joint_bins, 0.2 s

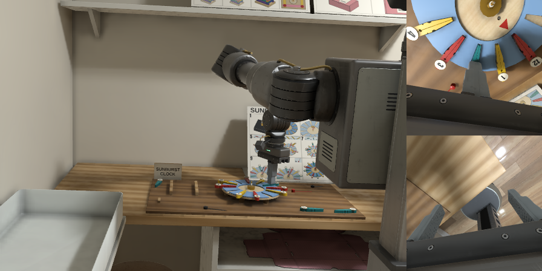R joints 134 43 -118 132 -72 26 -154, 400 -284 258, 0 0 -100, -50 -87 0, 110. L joints 99 19 -121 90 -63 9 101, 558 185 52, 0 1 -100, 86 50 0, 0. Torso joints 707. Camera -963 526 488, 98 -7 -19, -6 -100 5

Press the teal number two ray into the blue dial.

129 128 128 129 128 128 129 255 131 129 129 131 126 129 130 0 128
